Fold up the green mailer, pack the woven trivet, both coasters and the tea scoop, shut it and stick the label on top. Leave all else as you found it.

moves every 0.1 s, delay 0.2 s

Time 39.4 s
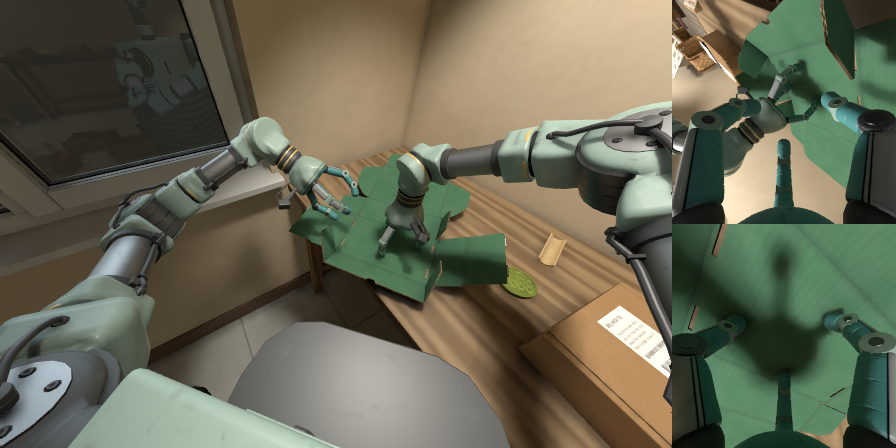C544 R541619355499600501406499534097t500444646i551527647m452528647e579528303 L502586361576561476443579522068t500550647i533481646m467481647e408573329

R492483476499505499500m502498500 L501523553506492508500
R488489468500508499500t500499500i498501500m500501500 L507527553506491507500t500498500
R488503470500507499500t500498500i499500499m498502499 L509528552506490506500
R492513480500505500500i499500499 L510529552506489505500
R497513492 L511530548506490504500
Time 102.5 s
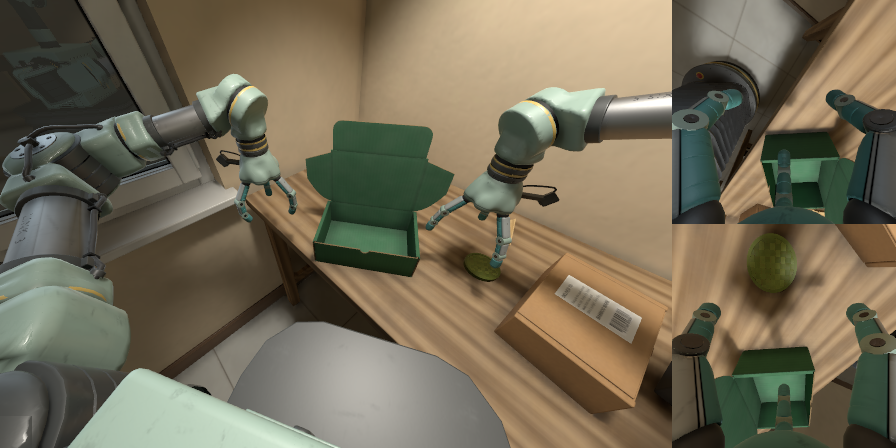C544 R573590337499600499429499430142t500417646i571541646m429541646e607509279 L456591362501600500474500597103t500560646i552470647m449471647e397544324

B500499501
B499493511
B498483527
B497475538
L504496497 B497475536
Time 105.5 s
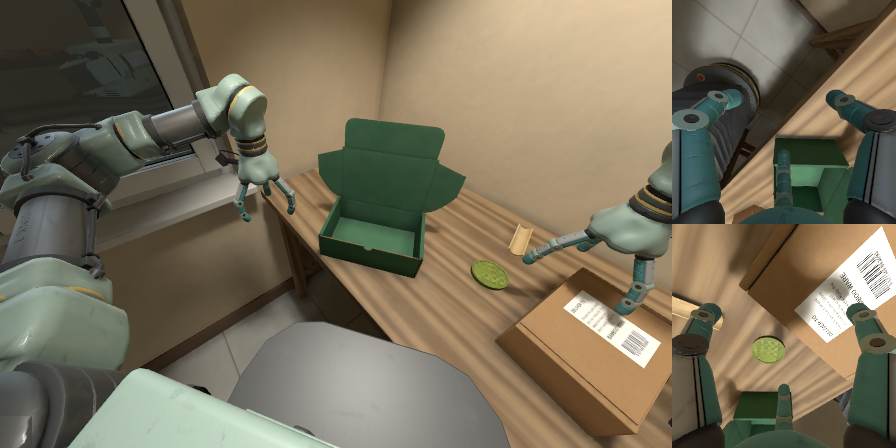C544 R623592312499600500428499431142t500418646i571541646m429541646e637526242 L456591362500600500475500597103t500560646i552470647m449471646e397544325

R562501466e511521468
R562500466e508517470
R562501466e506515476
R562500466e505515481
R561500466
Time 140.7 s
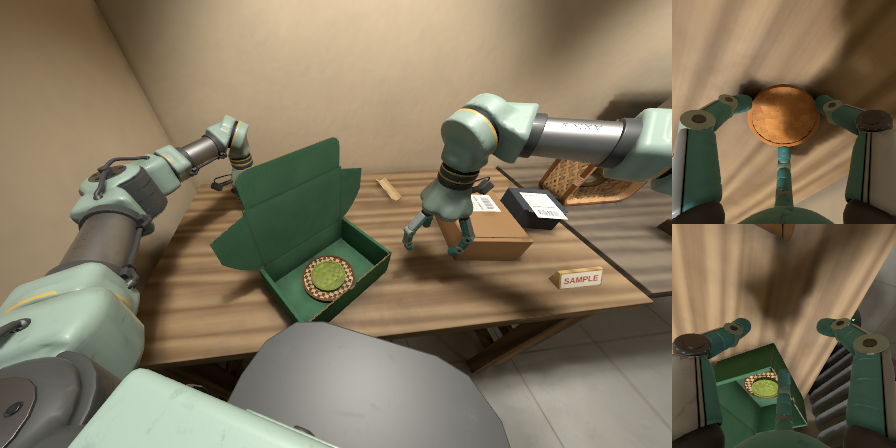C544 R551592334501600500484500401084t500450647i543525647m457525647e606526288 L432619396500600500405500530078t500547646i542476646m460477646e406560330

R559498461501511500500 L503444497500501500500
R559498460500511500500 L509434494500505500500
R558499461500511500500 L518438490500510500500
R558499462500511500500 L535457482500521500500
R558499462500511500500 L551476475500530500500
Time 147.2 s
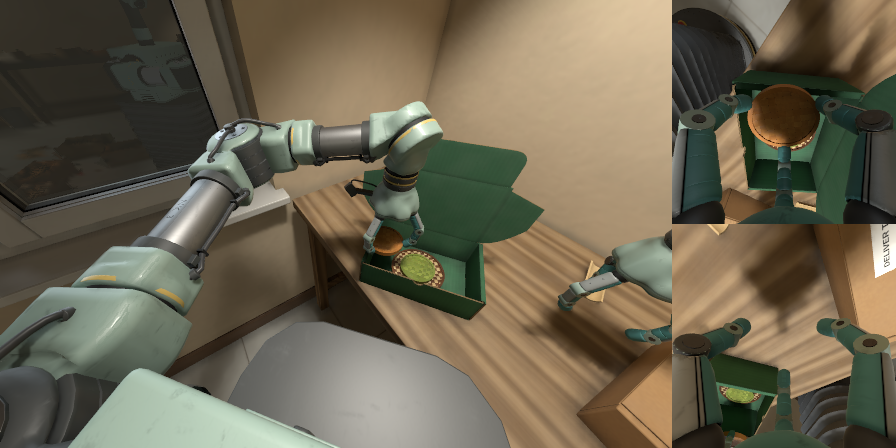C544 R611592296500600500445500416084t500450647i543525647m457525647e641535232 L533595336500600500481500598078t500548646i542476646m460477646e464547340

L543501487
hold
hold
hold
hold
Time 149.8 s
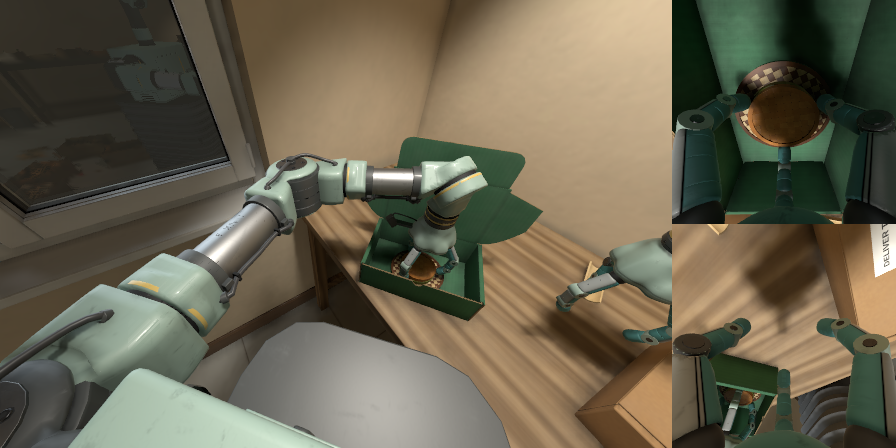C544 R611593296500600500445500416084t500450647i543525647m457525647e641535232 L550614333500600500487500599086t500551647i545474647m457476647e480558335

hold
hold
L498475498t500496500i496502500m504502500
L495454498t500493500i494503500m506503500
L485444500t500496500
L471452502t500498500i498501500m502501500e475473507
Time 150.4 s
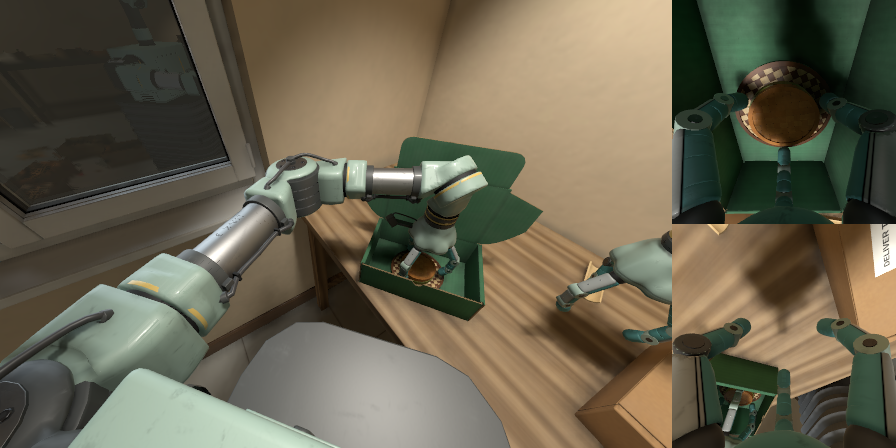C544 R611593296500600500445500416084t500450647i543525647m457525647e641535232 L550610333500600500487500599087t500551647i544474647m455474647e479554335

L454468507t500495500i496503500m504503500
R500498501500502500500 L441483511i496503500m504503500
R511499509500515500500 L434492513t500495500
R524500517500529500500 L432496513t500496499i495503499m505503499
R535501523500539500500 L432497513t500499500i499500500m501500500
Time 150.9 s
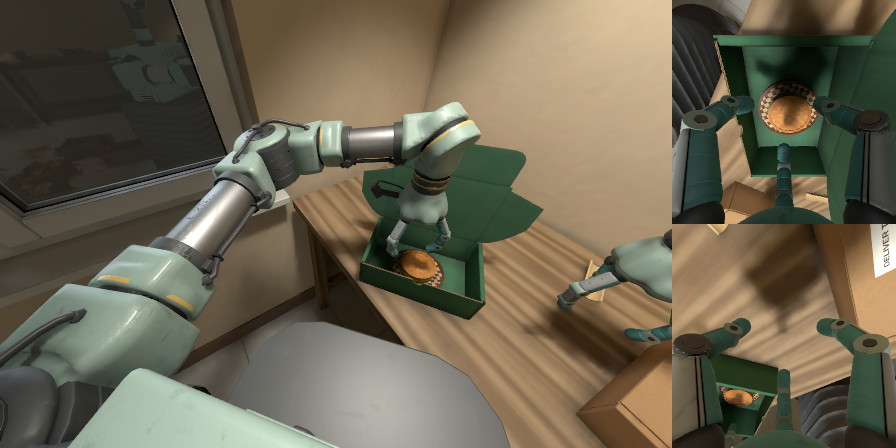C544 R612592296500600500444500417084t500450647i543525647m457525647e641535232 L534593336500600501487499599072t500544647i538478647m462478647e461545340

R538501525500543500500 L433497513
R538501526500544499500 L433497513i501499500
R537501526500544499500 L432496513
R538501526500543499500 L432496513
R538501526500543499500 L436496512
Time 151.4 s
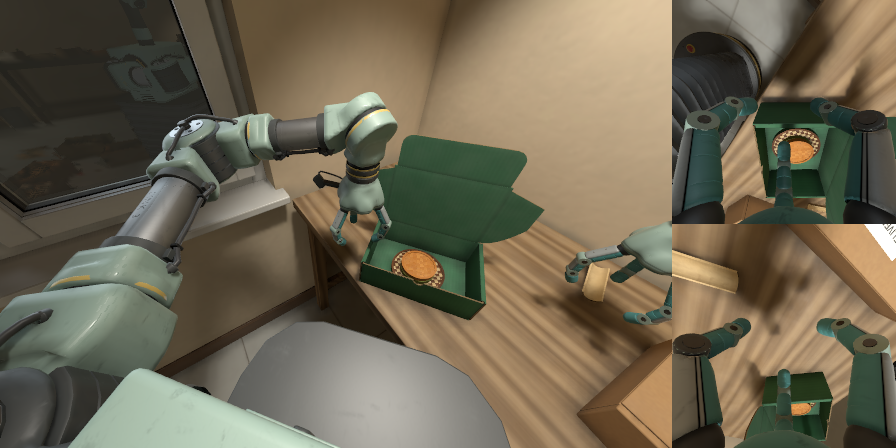C544 R627593306500600500408499462084t500450647i543525647m457525647e640536238 L505592342500600501487499599068t500542647i536479646m463479647e432545339

R538502526501543499500 L455497508
R538504526501543499500
R538515525501543500500 L493499500
R537529525500542500500
R535542524500541500500
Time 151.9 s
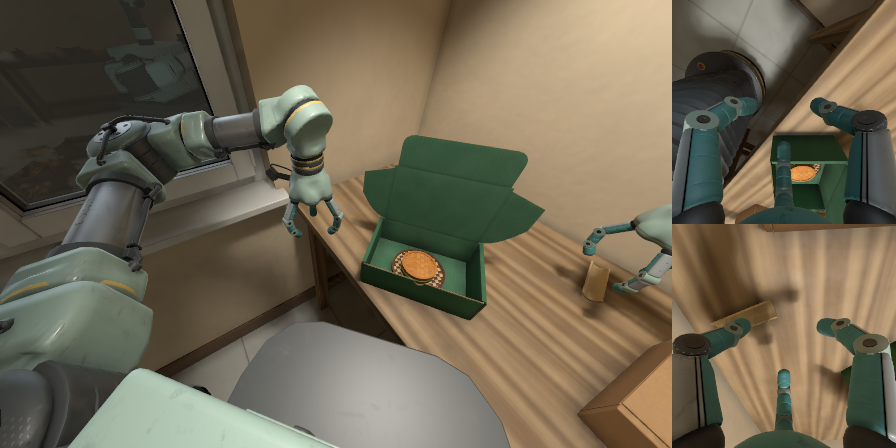C544 R644594318500600500403500526084t500450647i543525647m457525647e638538249 L485592345500600500487500599069t500542647i537479646m463479647e417544335

R532547522500537499500
R521535514500525499500
R510518506500513499500
R502503501501504499500
hold
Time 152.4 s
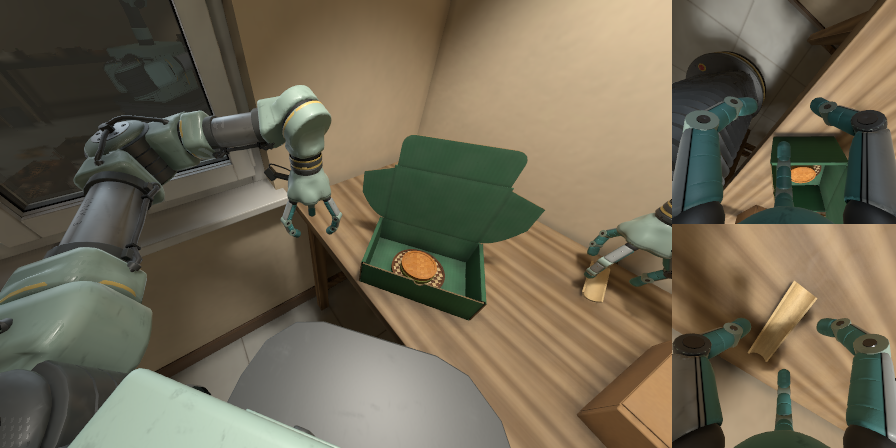C544 R657611327499600499430500571084t500450647i543525647m457525647e633548261 L485592345500600500487500599069t500542647i537479646m463479647e416543335

hold
R499509497
R498518496
R498522496
R498518498
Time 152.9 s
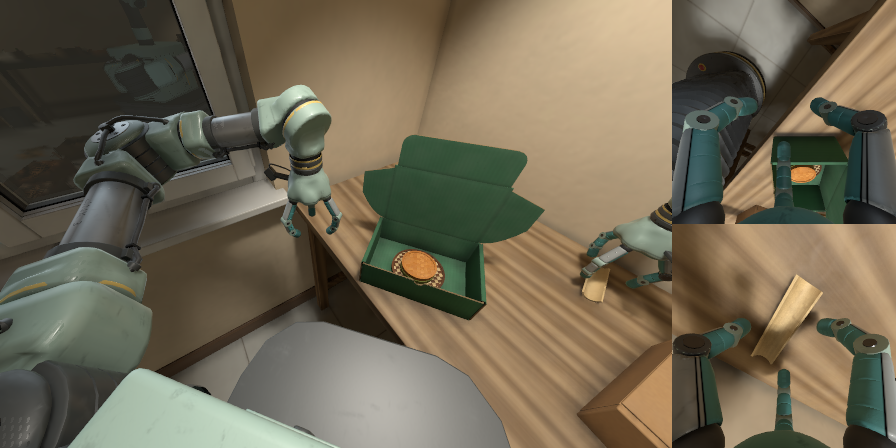C544 R658613327500600500431500572084t500450647i543525647m457525647e634550261 L485592345500600500487500599069t500542647i537479646m463479647e416544335

R499510498
R499504499
hold
Rt500504500i496498500m504498500
Rt500512500i490494500m510494500
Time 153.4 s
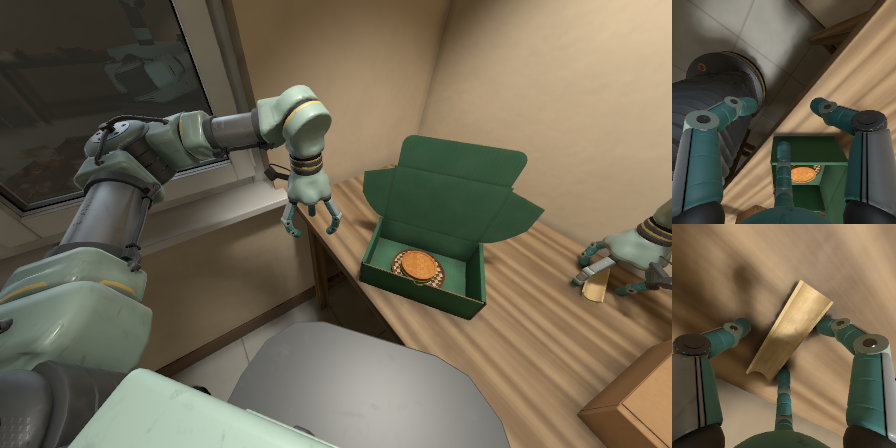C544 R658619327500600500431500572084t500450647i543525647m457525647e634552260 L485592345500600500487500599069t500542647i537479646m463479647e416544335

Rt500512500
Rt500512500i490494500m510494500
Rt500504500i493496500m507496500
Rt500502499i497498499m503499499
Rt500502499i497498499m503499499
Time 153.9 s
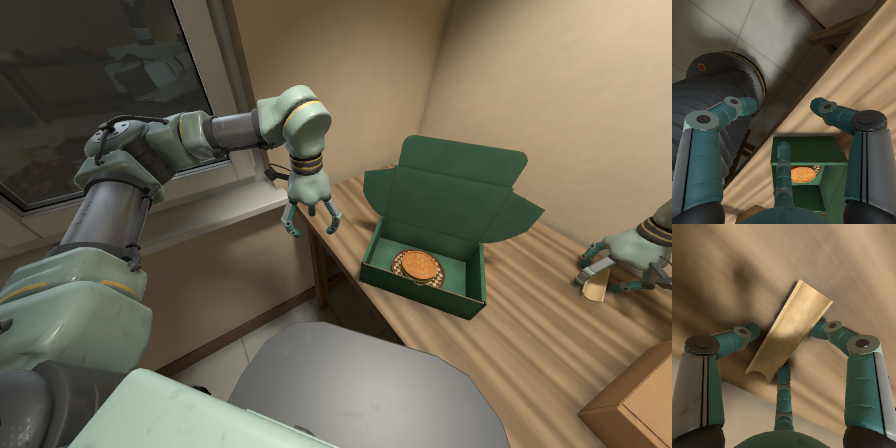C544 R658619327500600500431500572061t500463647i534520647m466519647e634552260 L485592345500600500487500599069t500542647i537479646m463479647e416544335

hold
Rt500502500
hold
hold
hold
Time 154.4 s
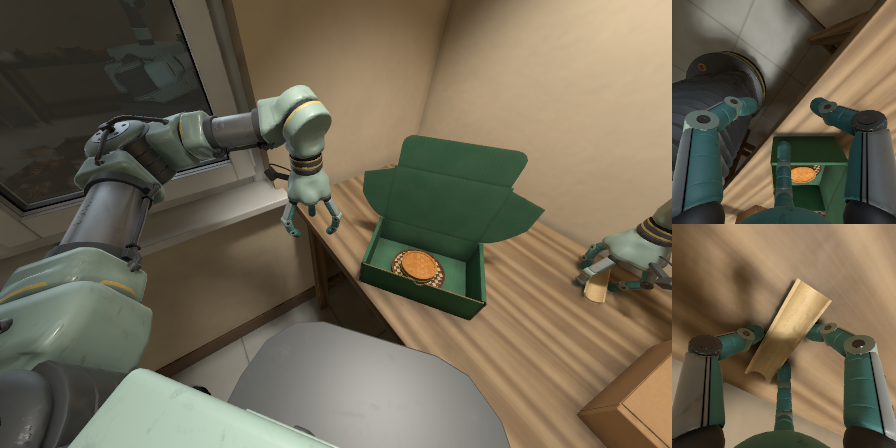C544 R658619327500600500431500572055t500466646i531518646m469518646e634552260 L485592345500600500487500599069t500542647i537479646m463479647e416544335

hold
hold
Rm501499500
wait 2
Rt500499500i501500500m499500500
Rt500493501i505503501m494503501
Rt500486501i511506501m489506501
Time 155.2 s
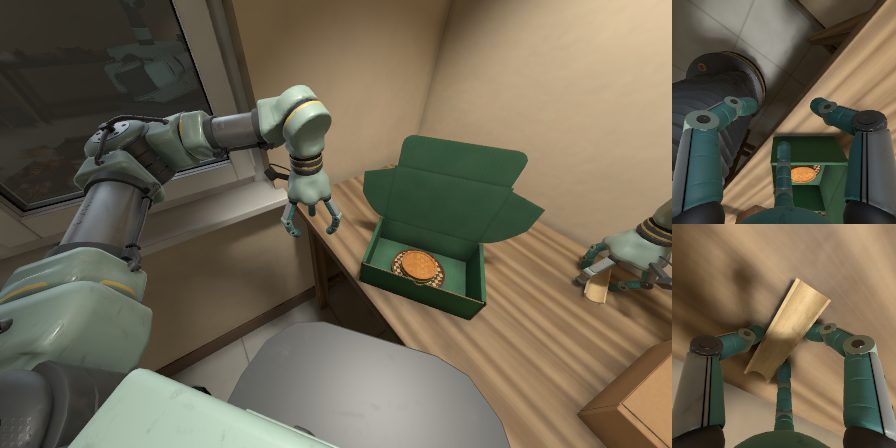C544 R658619327500600500431500572054t500466646i530518646m470518646e634552260 L485592345500600500487500599069t500542647i537479646m463479647e416544335

Rt500485501i512507501m487507501
Rt500487500i512507500m488507500
Rt500494500i510506500m491505500
Rt500499500m493504500
Ri505503500
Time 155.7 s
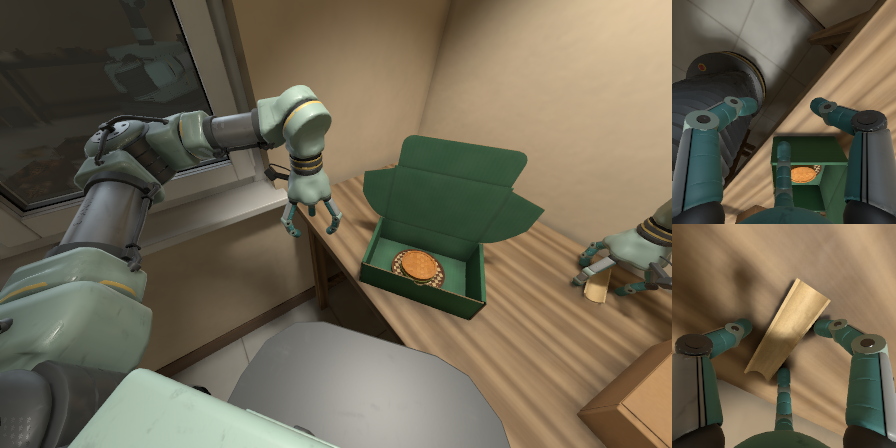C544 R658619327500600500431500572085t500449647i543525646m457525646e634552260 L485592345500600500487500599069t500542647i537479646m463479647e416544335

R499491499
R499475499
R499469499i498499500m501499500
R498476499i496498500m503498500
Rm504498500
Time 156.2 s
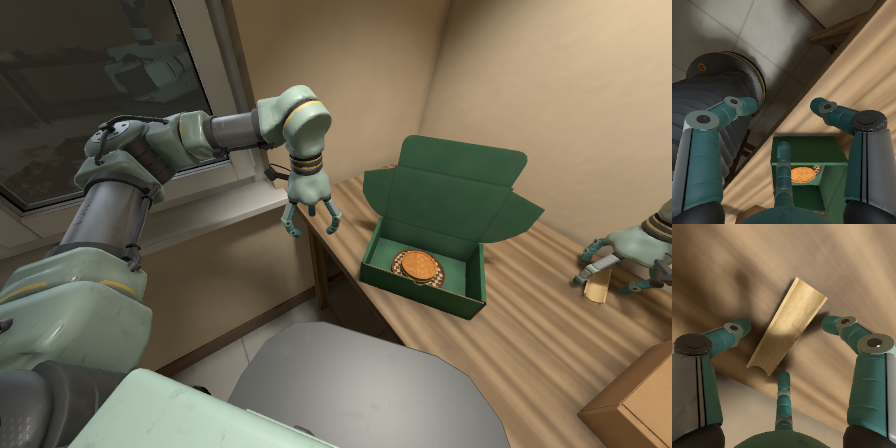C544 R658614327500600500431500572091t500450647i548527646m453527647e634549260 L485592345500600500487500599069t500542647i537479646m463479647e416544335

hold
hold
hold
hold
hold
R498498498
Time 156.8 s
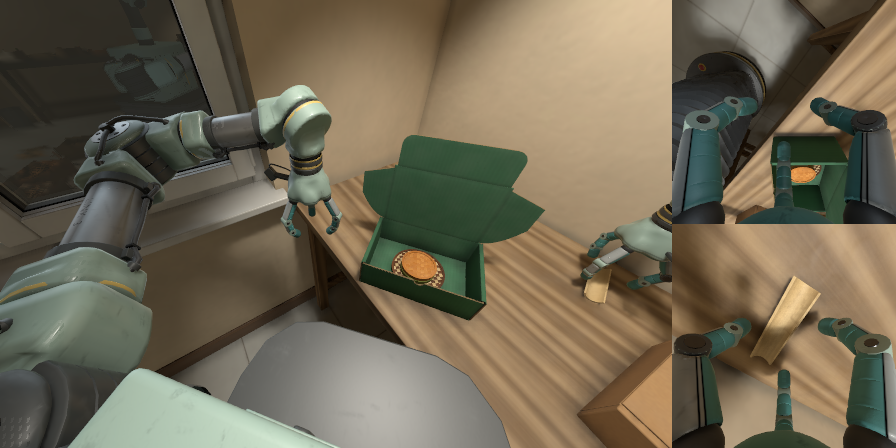C544 R658611327500600500431500572085t500450647i544526646m456525647e634548260 L485592345500600500487500599069t500542647i537479646m463479647e416544335

hold
R498498499
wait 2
R499508498
R500518497
R501522497
R500518498
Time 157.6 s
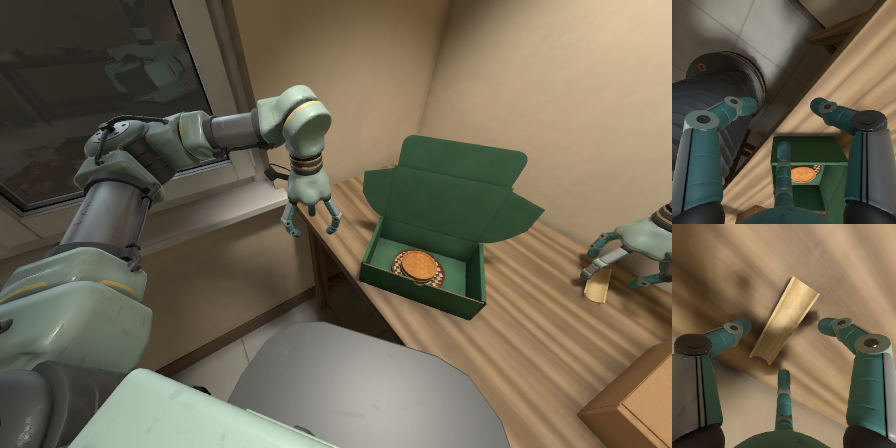C544 R658613327500600500431500572085t500450647i544526646m456525647e634549260 L485592345500600500487500599069t500542647i537479646m463479647e416544335

R499510499
hold
hold
Rt500504499i496498500m504498500
R499499499t500512499i490494500m510494500
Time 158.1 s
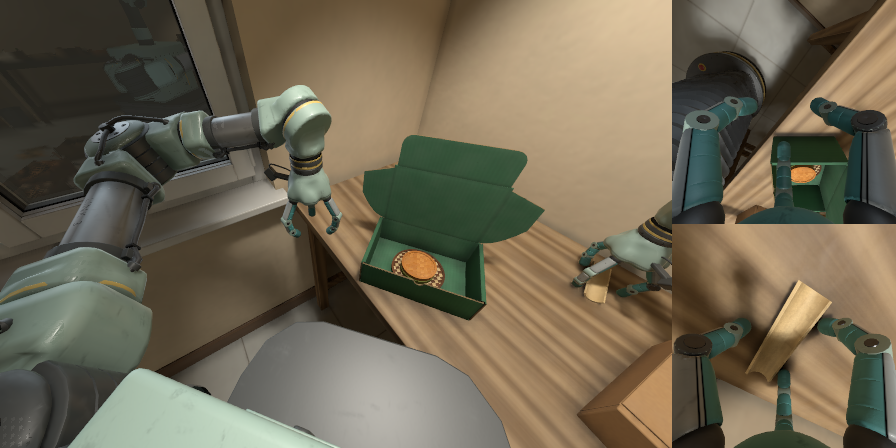C544 R658619326500600500431500572085t500450647i544526646m456525646e634552260 L485592345500600500487500599069t500542647i537479646m463479647e416544335

Rt500512500i490494500m510494500
Rt500512500i490494500m510494500
Rt500506500i490494500m510494500
Rt500501500i497498500m503498500
Rt500502500i498499500m502499500
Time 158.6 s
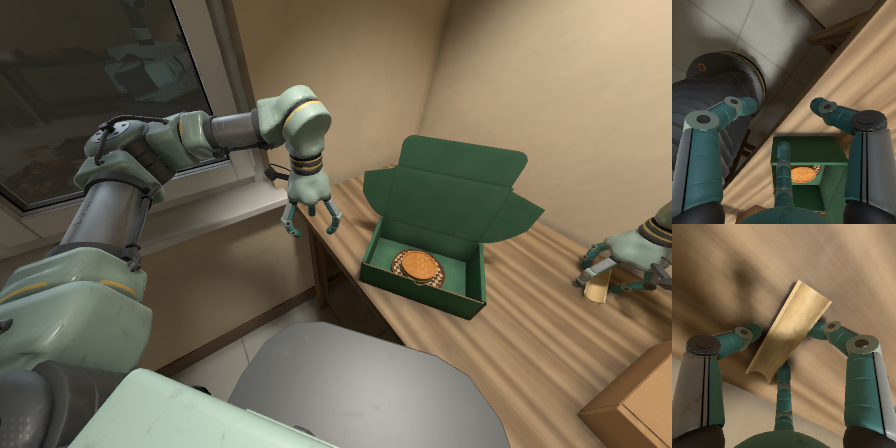C544 R658619326500600500431500572058t500465647i532519647m468519647e634552260 L485592345500600500487500599069t500542647i537479646m463479647e416544335

Rt500503500i499499500m501499500
hold
Ri498499500m502499500
Rt500502500
Rm502499500
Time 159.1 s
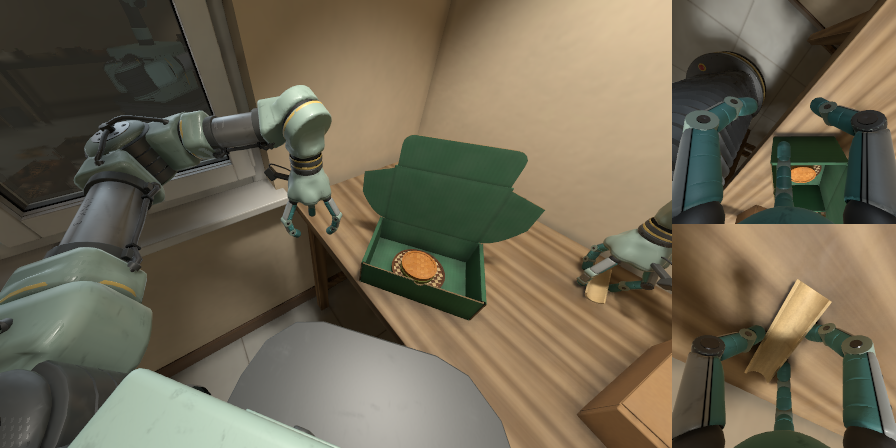C544 R658619326500600500431500572052t500467647i530517647m470517647e634552260 L485592345500600500487500599069t500542647i537479646m463479647e416544335

Ri498499500m502499500
Rm502498500
Rt500502499
Ri498498499m502498499
hold
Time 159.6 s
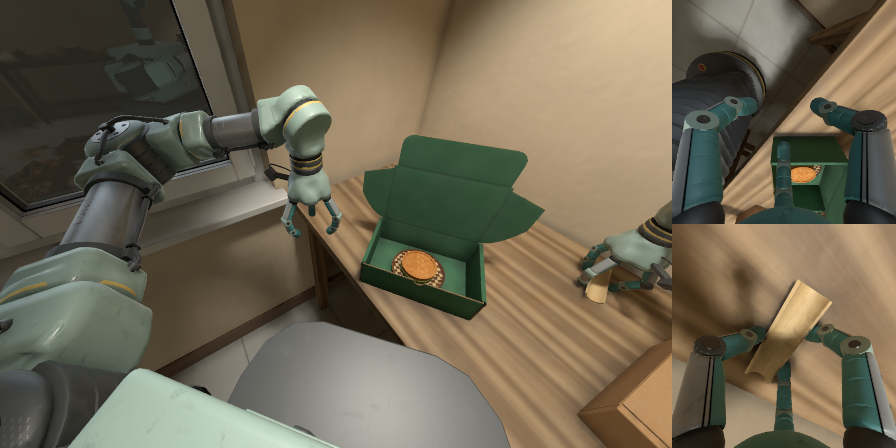C544 R658619326500600500431500572050t500468647i528517647m471517647e634552260 L485592345500600500487500599069t500542647i537479646m463479647e416544335

Rt500501500
R499497499
R498492499
R498484499
R499464499
R498445499500499500500
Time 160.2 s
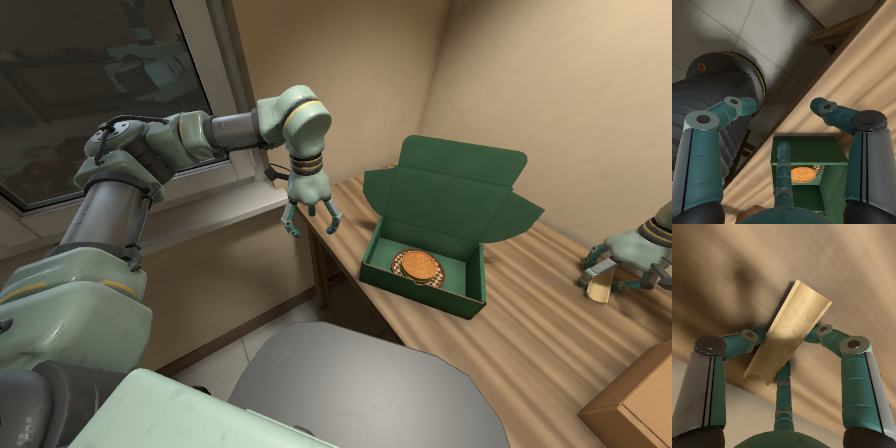C544 R658618326500600500431500572046t500469646i527516646m473515646e634551260 L485592345500600500487500599069t500542647i537479646m463479647e416544335

R490435496500496500500e497462497
R480440492500491500500e500465491
R463459485500482500500
R448479480500474500500
R438493475499469500500
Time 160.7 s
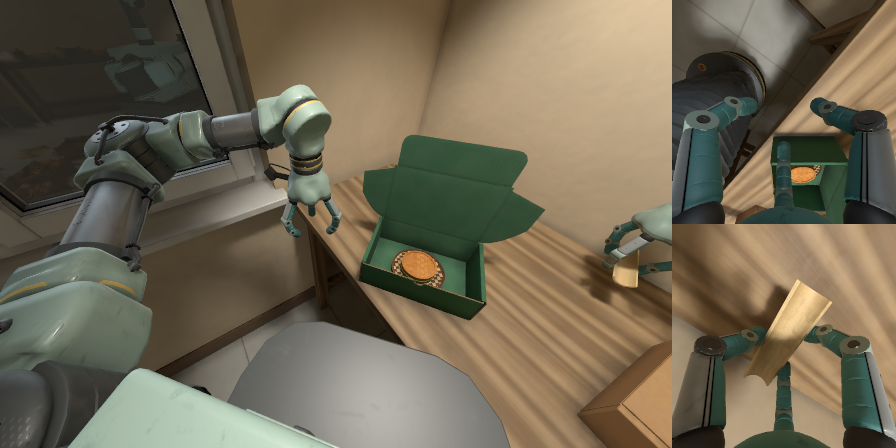C544 R654597325500600500426500568046t500470646i527516646m473515646e635538255 L485592345500600500487500599069t500542647i537479646m463479647e416543335

R433498474499467500500
R431499473500466500500
R430499473500465501500
R430498473500465501500
R431499475499465501500
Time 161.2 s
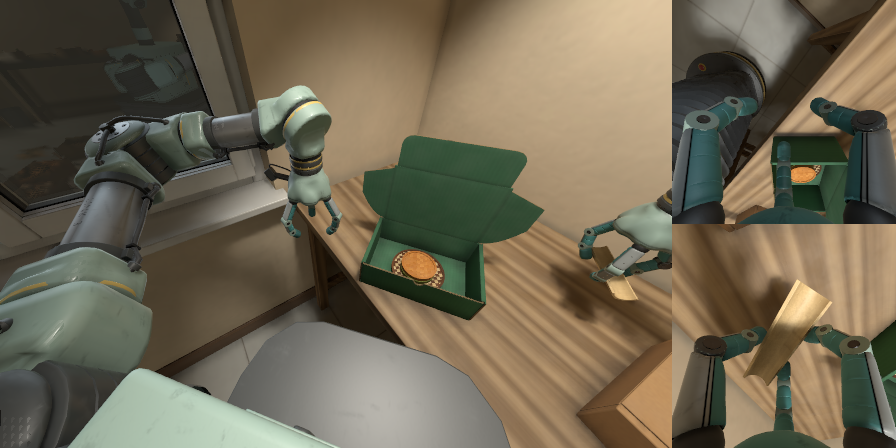C544 R628594315501600500404501527046t500470646i527515646m473515646e639537244 L485592345500600500487500599069t500542647i537479646m463479647e416544335

R430499483499464501500
R429500493500463501500
R429500507500463501500e482490543
R431501519500464501500
R433501528500465500500
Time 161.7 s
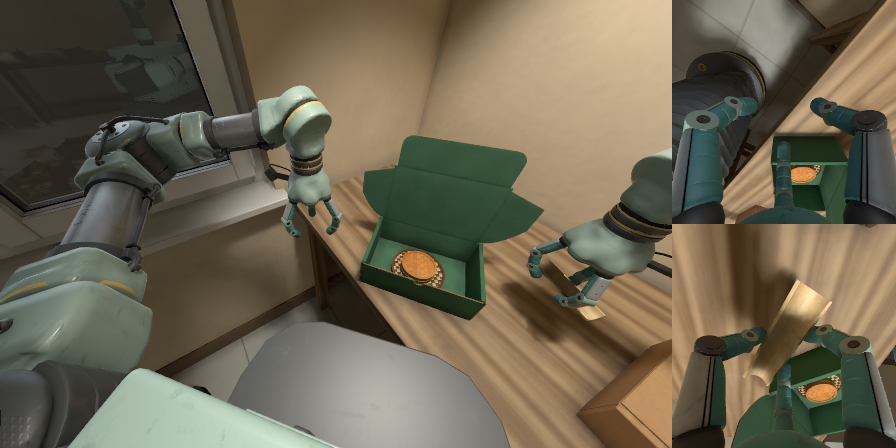C544 R598594308500600500404500473046t500470646i527515646m473515646e636535251 L485592346500600500487500599069t500542647i537479646m463479647e416544335

R435501532500465500500
R436501533500465500500
R436501534500465501500
R436501534500466501500
R438501533500467501500
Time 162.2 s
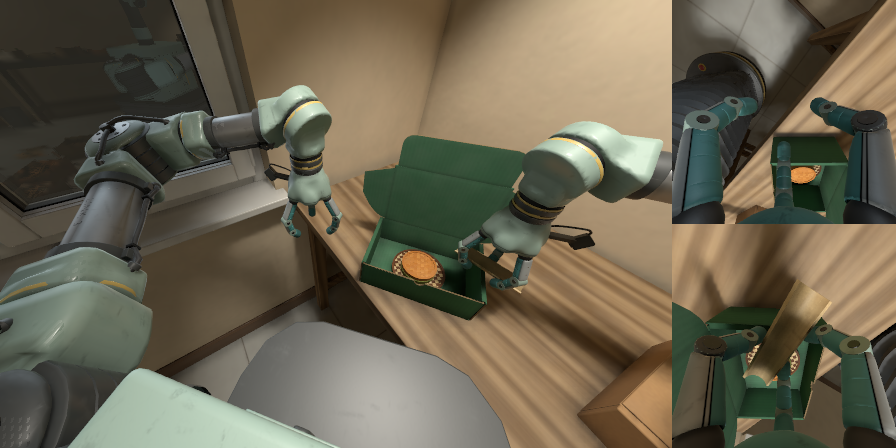C544 R569595320501600500431500428046t500470646i527515646m473515646e620531277 L485592345500600500487500599069t500542647i537479646m463479647e417544335

R456500523501476500500
R477499512
hold
R500499499
R501499498500500501500
